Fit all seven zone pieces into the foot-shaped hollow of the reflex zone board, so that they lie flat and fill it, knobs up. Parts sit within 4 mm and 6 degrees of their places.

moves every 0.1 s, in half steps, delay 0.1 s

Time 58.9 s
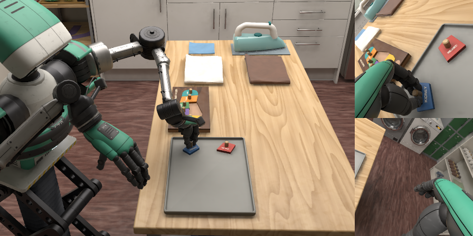C533 R471654432500600500592500461096t515488623i521606624m504606625r487607622l472604602e389641391 L512717544500600500450500414008t515466625i524443626m506443626r490460566l479461559e479644601

Lt501493498i499506498m500504499r500500497l501500497
Lt501492498r500500497
Lr500500497l501500498
Lm500502499r500500497l500500498
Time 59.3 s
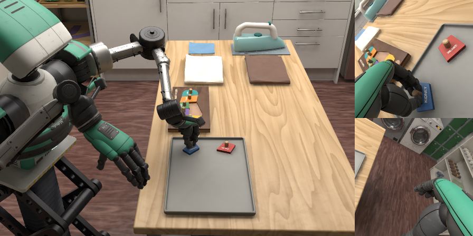C533 R471654432500600500592500461096t515488623i521606624m504606625r487607622l472604602e389641391 L512717544500600500450500414006t515466624i524444626m506445625r490460562l479461556e479644600

hold
L500492500
L500480500r499499499l500499499
L499466504500504500500
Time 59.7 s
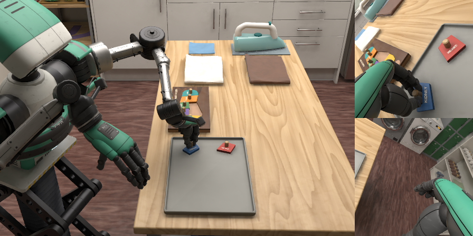C533 R471654432500600500592500461096t515488623i521606624m504606625r487607622l472604602e389641391 L512717544500600500450500414006t515465624i524444626m506445625r490460560l479461554e479644601

L501454511500512500500
L502452525500524500500
L504460541500538500500
L503474556499552501500
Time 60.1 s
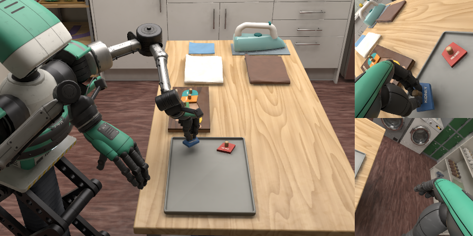C533 R471654432500600500592500461096t515488623i521606624m504606625r487607622l472604602e389641391 L513709546500600500443501418006t515465624i524444626m506445625r490459559l478460554e476642605

L505486566499564501500r500499499l500499499
L506494572499570499500t502491497m500503499
L506498575499572499500t502490497i499506498r500499498l500499499
L506500575499572499500r500499498l500499499e357562574
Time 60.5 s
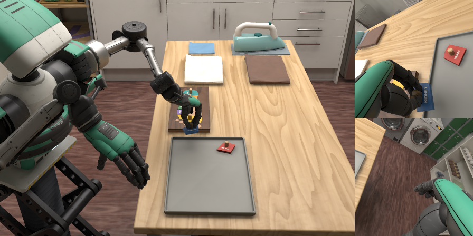C533 R471654432500600500592500461096t515488623i521606624m504606625r487607622l472604602e389641391 L514705559500600500415500448006t515465624i524444626m507445625r490459558l478459553e458647624

L507500573499574499500l500500499
L509500572499574499500r500499499
L510500576499572499500
L509500577499572499500e417530509
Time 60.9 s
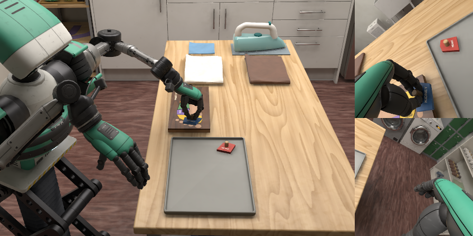C533 R471654432500600500592500461096t515488623i521606624m504606625r487607622l472604602e389641391 L515705574500600500400500495005t515465624i525444626m507445625r490458557l478459552e432658636

L509500577499572499500e444520503
L510498576499572499500e470514500
L510498576499572499500e493510499
L510498576499574499500e513508498
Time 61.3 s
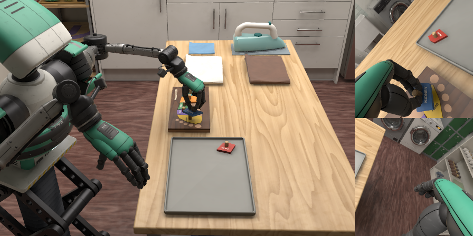C533 R471654432500600500592500461096t515488623i521606624m504606625r487607622l472604602e389641391 L517705590499600500410500543005t515465624i525444626m507445625r490457556l478459552e420662637

L509500575499574499500e532502497
L509500572499570499500
L507504565499564499500
L506508551501550499500
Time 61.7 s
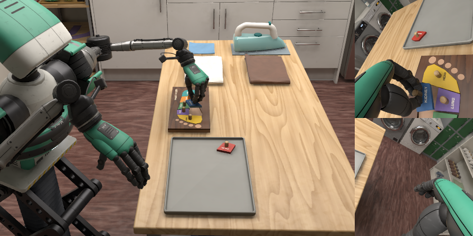C533 R471654432500600500592500461096t515488623i521606624m504606625r487607622l472604602e389641391 L518705605499600498441501581005t515465624i525444626m507445625r490457556l478459552e424663636

L505516534501534499500
L501522520503518500500
L499524507501508501500t502493498m499502499
L499522501r500500501
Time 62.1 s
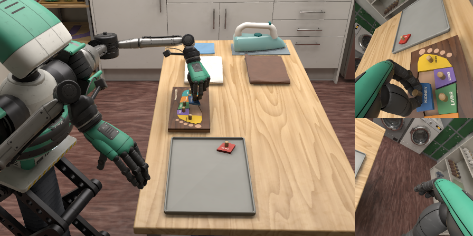C533 R471654432500600500592500461096t515488623i521606624m504606625r487607622l472604602e389641391 L519708612500600499464501593005t515465624i525444626m507445625r490457556l478459552e431661635

Ll501500501
hold
hold
L500502500498496496500
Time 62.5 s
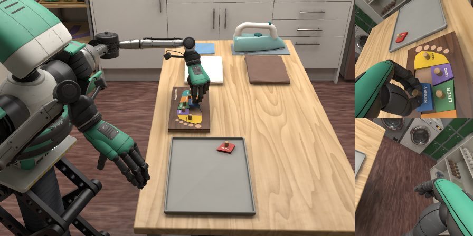C533 R471654432500600500592500461096t515488623i521606624m504606625r487607622l472604602e389641391 L519711613499600499465500594005t515465624i525444626m506446625r490457557l478459552e432660635

L501504499498494493500i498506498
L500506500t502492498
L500508500
L500510500
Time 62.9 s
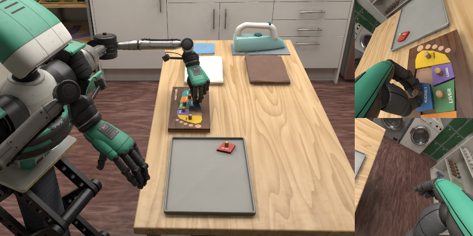C533 R471654432500600500592500461096t515488623i521606624m504606625r487607622l472604602e389641391 L519712613502600498463502593005t515465624i525444626m506446625r490457558l478459552e430661636

L500510500i498507498
L500508500
L499508501l500500499
L498508506t502492498m500503499r500500499
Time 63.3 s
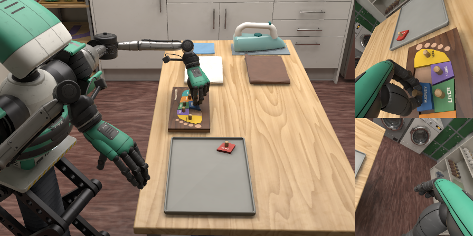C533 R471654432500600500592500461096t515488623i521606624m504606625r487607622l472604602e389641391 L519714613502600498463502593005t515465624i524444626m506445625r490457558l478459552e430661636

L498508509500498500500
L499508507
L499508504t501494499i498506498
Lt501496499m500502499r500500501l501500501
Lt501497499i499505498r500501502l501501502
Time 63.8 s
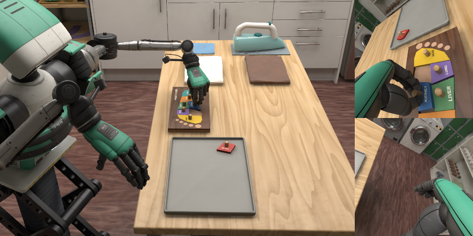C533 R471654431500600500592500461096t515488623i521606624m504606625r487607622l472604602e389641391 L519714613502600498462503592005t515464624i524443626m506445626r490457557l478459552e430661636

Lt501498499r500501503l501501503
Lm500501499r500501503l500501503
Lt500496499m500502499r500501503
L497504503t501492498i498508498m500504498r499500500l501500500
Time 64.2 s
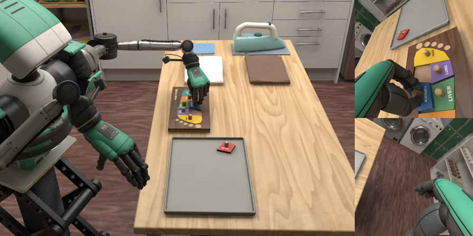C533 R471654432500600500592500461096t515488623i521606624m504606625r487607622l472604602e389641391 L519714613502600498462503592006t516464624i524443626m506444626r490459560l479460555e430661636

L497498503r500499498l500499498
L497490503
L499482501r500499497l500499498
L500482500t500496499i499505498m500501500
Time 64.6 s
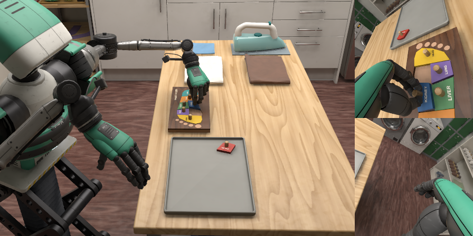C533 R471654432500600500592500461096t515488623i521606624m504606625r487607622l472604602e389641391 L519713614502600498462502592005t515465624i524444626m506446625r490458559l478459553e429661636

Lr500501500l501500500
Lr500501502l501501501
Lt501496499m500500499r500501503l500501502
Lt501497499i499504498l500501503
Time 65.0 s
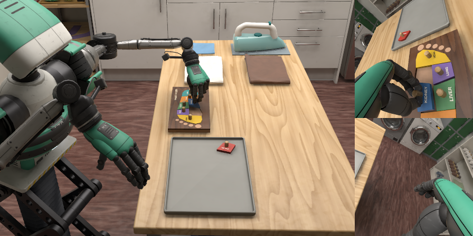C533 R471654432500600500592500461096t515488623i521606624m504606625r487607622l472604602e389641391 L519711614502600498462502592006t515466625i524444626m506445626r490459559l479459553e429661636

L500498500501500499500i499503499r500500502
L497502500499500492500t501494499i499504499m500501500e484518500
L496504502500498484500t501493498i499505499m500502500l501500500
L497508500t501493498r500500499l500500499
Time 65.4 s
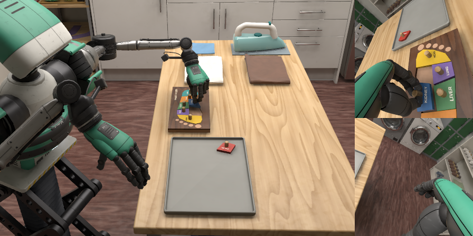C533 R471654432500600500592500461096t515488623i521606624m504606625r487607622l472604602e389641391 L519712614506600498462504592006t515465625i524444626m506445625r490459562l478460556e428662636

L499508501t501494498r500500498l500499498
L500508500t501495499
L500508500l501500500
L500508500m500501499
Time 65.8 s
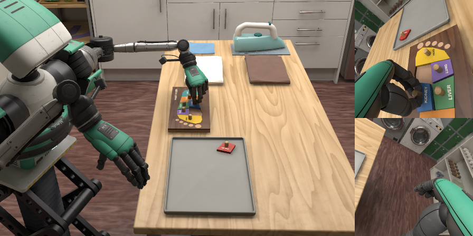C533 R471654432500600500592500461096t515488623i521606624m504606625r487607622l472604602e389641391 L519713614509600499461504592006t515465625i525444626m506445626r490459560l478459554e426664636

L500508500t501496499r500500501
L500506500500498500500i499504499l500500501
L500504500t501497499i499503499r500500502
L500504500l500500502
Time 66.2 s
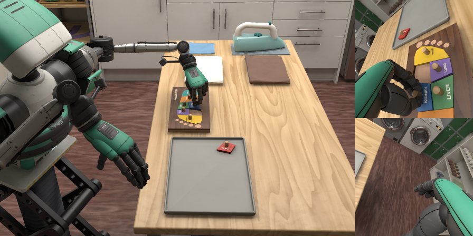C533 R471654432500600500592500461096t515488623i521606624m504606625r487607622l472604602e389641391 L519715614509600499461504592006t515466625i525444626m506445625r490459561l479460555e426664636

L500504500r500500502
Lt501495499
Lt501493498i499504498
Lt501491498i498505498m500502500r500500498l500500498
Li498506498r500500497
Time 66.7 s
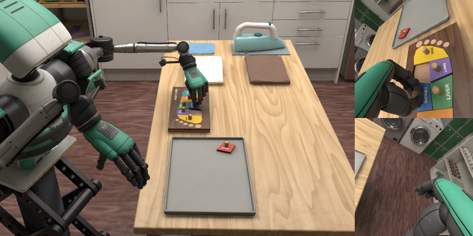C533 R471654432500600500592500461096t515488623i521606624m504606625r487607622l472604602e389641391 L519715614509600499460504592006t515466624i524444626m506445625r490459563l478460557e426664636

Lt501491497m500503499l501499498
Lt501495499i499503499m500501499r499500500
L500504500t500501500i501500500m500500499r500500502l500500501
Li500499500m500499500
L500502500t500502500i500498500m500498500
Lt500503500i500498500m500497500
L500500500t500504500i500497500m500497500
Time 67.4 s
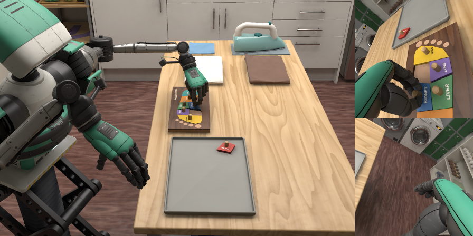C533 R471654432500600500592500461096t515488623i521606624m504606625r487607622l472604602e389641391 L519715614509600499460504592008t515466624i524442626m506444625r490459562l478460556e426664636

L500498500t500510500i500491499m500490500r500500502l500500501
L500496500t500516500i499487499m500487500l500500502
L500490500t501515499m500489500r500500502
L500484500t500504500r500500502
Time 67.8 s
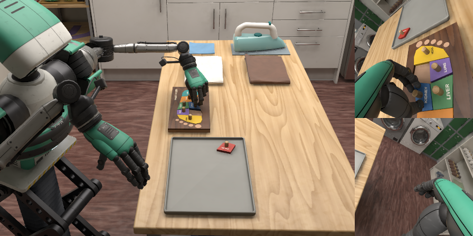C533 R471654432500600500592500461096t515488623i521606624m504606625r487607622l472604602e389641391 L519715614509600499460504592027t515476624i524434625m506434625r490459564l478460557e426664636

L502478494500498500500t500497500i500499500l500500501
L506470484500492500500r500501501
L513470461500484500500l501501502
L522478436500472503500
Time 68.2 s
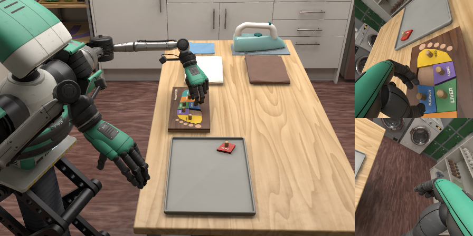C533 R471654432500600500592500461096t515488623i521606624m504606625r487607622l472604602e389641391 L519711613509600499459504591036t515479624i524429625m506429625r490459566l478460558e426664636

L532490413500462503500
L538496397499454504500
L541498387499450504500e542478495
L541498384499448504500e557476489
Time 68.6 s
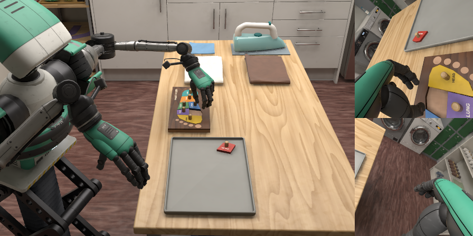C533 R471654432500600500592500461096t515488623i521606624m504606625r487607622l472604602e389641391 L525708597507600501438503578035t515478624i524429625m506429625r490460566l479461560e428660636

L541498384500448503500
L541500384497448503500
L543498383497448503500
L543500386499448501500
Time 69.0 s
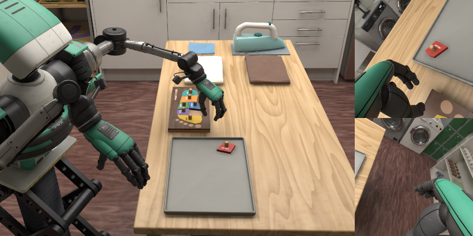C533 R471654432500600500592500461096t515488623i521606624m504606625r487607622l472604602e389641391 L534708574503600502415501552035t515478624i524429625m506429625r490460566l479461560e442654633

L540502391499452501500
L538506403497456500500
L531508423497464500500e576468436
L520512448500474500500e551478449
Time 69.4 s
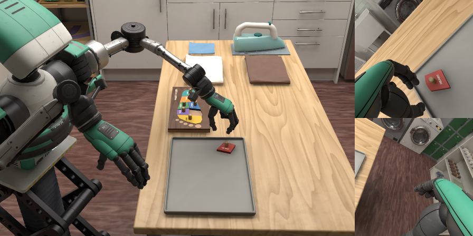C533 R471654432500600500592500461096t515488623i521606624m504606625r487607622l472604602e389641391 L542709552500600501402500522035t515478624i524429625m506429625r490460566l479461560e462647621

L511510472500486500500
hold
hold
hold
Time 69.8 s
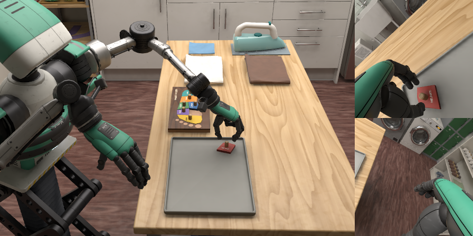C533 R471654432500600500592500461096t515488623i521606624m504606625r487607622l472604602e389641391 L545711544499600500400500510035t515478624i524429625m506429625r490460566l479461560e470644614

hold
L501510499t500498500i500502500m500502500
L500520500t500496500i500505500m500505500
L501528501t500496500
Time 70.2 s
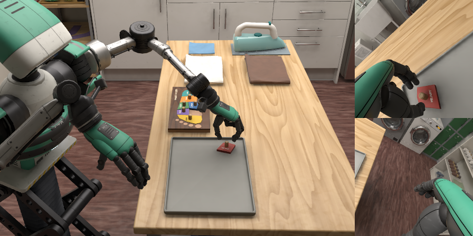C533 R471654432500600500592500461096t515488623i521606624m504606625r487607622l472604602e389641391 L545711544500600500400500510034t515478624i524429625m506429625r490460566l479461560e470644614

L501526501t500496500i500505500m500505500
L500520500t500497500i500505500m500505500
L500512500t500497500i500505500m500505500
Lt500497500i500505500m500505500
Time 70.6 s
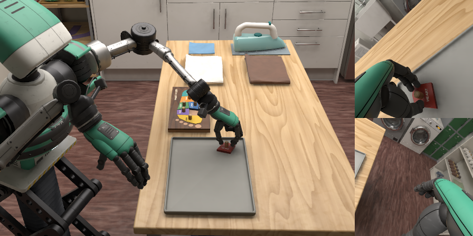C533 R471654432500600500592500461096t515488623i521606624m504606625r487607622l472604602e389641391 L545717545500600500400500510022t515473624i524436625m506436625r490460566l479461560e470645613

Lt500496500i500505500m500505500
Lt500496500i500505500m500505500
Lt500496500
Lt500496500i500502500
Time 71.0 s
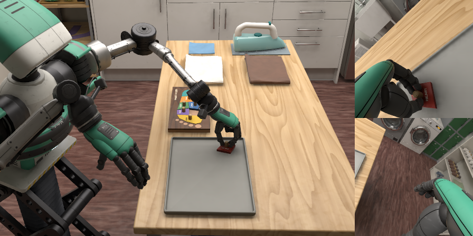C533 R471654432500600500592500461096t515488623i521606624m504606625r487607622l472604602e389641391 L545717545500600500400500510012t515469624i524442625m506442625r490460566l479461560e470645613

Lt500499500
Lt500496499i499503499m500502499r500500499l500500499
Lt500497499m500501499r500500497l500500497
Lt500496499i499504499m500502499
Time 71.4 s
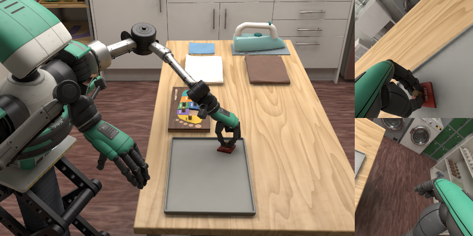C533 R471654432500600500592500461096t515488623i521606624m504606625r487607622l472604602e389641391 L545717545500600500400500510008t515467624i524443626m506444625r490460566l479461560e470645613

Lr500500497l500500497
Lr499499498l500499498
L500494500t501495499i500504499l500499498
L500482500m500502500r500499498
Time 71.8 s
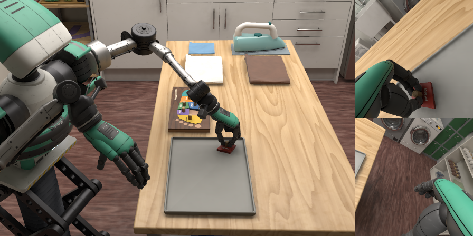C533 R471654432500600500592500461096t515488623i521606624m504606625r487607622l472604602e389641391 L545717545500600500400500510007t515467624i523444626m506445624r490460562l479460556e470645613

L496464504500502500500r500499498l500500498
L491452516500510500500t501494498i499505498r500499498
L482450538500522500500m500502499
L472460561500536500500
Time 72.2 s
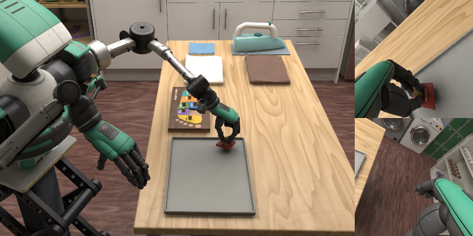C533 R471654432500600500592500461096t515488623i521606624m504606625r487607622l472604602e389641391 L545711546500600500401500512006t515466624i524444626m506446625r490458559l478460554e468645615

L463472584499550501500
L455486602499560501500t502493498i498506498r500500499l501499499
L451492609499566501500t502492498m500502499r500499498
L451496612499568501500m500503499l500499498e412540539
